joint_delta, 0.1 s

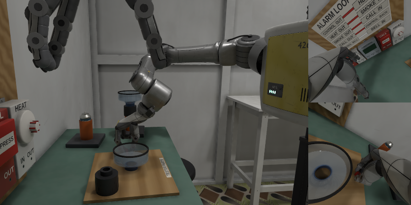R joints 73 59 -83 115 -135 83 -74, 570 -216 28, 0 0 -100, 89 -45 0, 10, tips 16 38 135, 26 64 136, 6 63 135, -11 43 71. L joints 73 70 -44 121 71 -92 63, 636 261 348, 0 0 -100, -100 0 0, 104, tips 9 10 133, 25 -112 135, 7 -113 135, -11 -113 131. Torso joints 713. Base. Camera 639 526 347, -21 -96 -19, -98 22 1

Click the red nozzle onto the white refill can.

R500500500500500500500498t500502499i499499499m500496500r500500500 B500500500
